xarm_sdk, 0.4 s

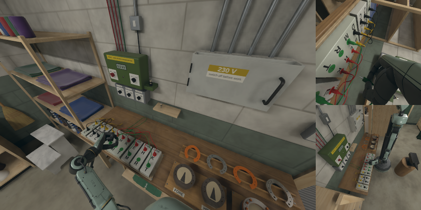R 530 -337 182, -49 -80 -36, 84 -54 6, 0, tips 22 42 129, 24 67 131, 8 54 76, -14 52 67. Base. Head -62 38. Camera 71 -76 839, 37 -70 -62, -88 -47 0
arm.set_servo_cartesian([529.6, -336.7, 181.7, 169.8, 68.8, 47.5])
arm.set_gripper_position(0)
arm.move_thumb(22.1, 42.5, 128.7)
arm.move_index(24.5, 67.2, 131.4)
arm.move_middle(8.0, 53.8, 76.3)
arm.move_ring(-13.6, 51.6, 67.4)
base.move(0.0, 0.0, 0.0)
head.move(-62.0, 38.0)

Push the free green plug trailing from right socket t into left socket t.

arm.set_servo_cartesian([529.0, -335.0, 169.8, 176.6, 81.7, 61.0])
arm.move_thumb(26.0, 68.9, 111.8)
arm.move_index(30.8, 41.3, 111.7)
arm.move_middle(8.0, 53.8, 76.2)
arm.move_ring(-13.5, 50.7, 68.0)
